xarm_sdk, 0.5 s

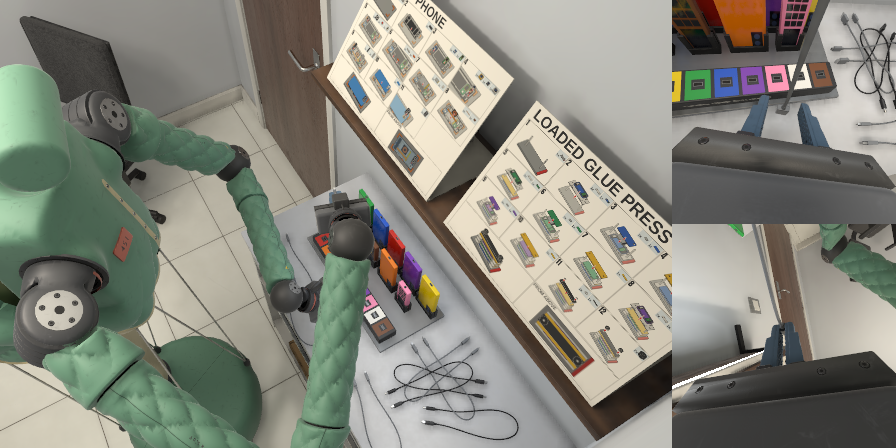R 615 45 576, -8 86 -50, -100 -9 -1, 6. L 620 0 91, 74 9 -67, 10 -99 -3, 42. Base. Camera 578 -699 1625, 3 54 -84, 100 -9 -3
right.set_servo_cartesian([615.2, 44.6, 575.9, -179.4, 59.8, -84.2])
right.set_gripper_position(45)
left.set_servo_cartesian([620.2, -0.1, 90.7, -177.2, -48.2, 3.4])
left.set_gripper_position(322)
base.move(0.0, 0.0, 0.0)

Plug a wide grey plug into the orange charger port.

right.set_servo_cartesian([615.6, 44.6, 575.8, -179.4, 59.8, -84.2])
right.set_gripper_position(0)
left.set_servo_cartesian([619.9, -0.3, 91.0, -177.0, -48.1, 3.3])
left.set_gripper_position(0)
base.move(0.1, 0.0, 0.0)
